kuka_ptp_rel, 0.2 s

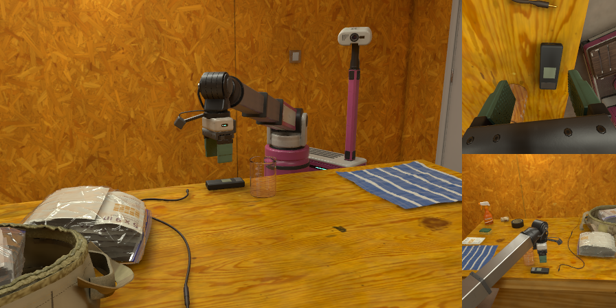R joints -30 105 214 266 1 -103 47, 799 496 99, 2 3 -100, -29 -96 -4, 75. Camera 1494 1331 385, -64 -72 -25, -74 67 -2

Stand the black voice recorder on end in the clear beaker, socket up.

PTP_REL {A1 2.08, A2 -1.61, A3 4.4, A4 4.0, A5 3.76, A6 -2.11, A7 4.75}
GRIP(61.3)
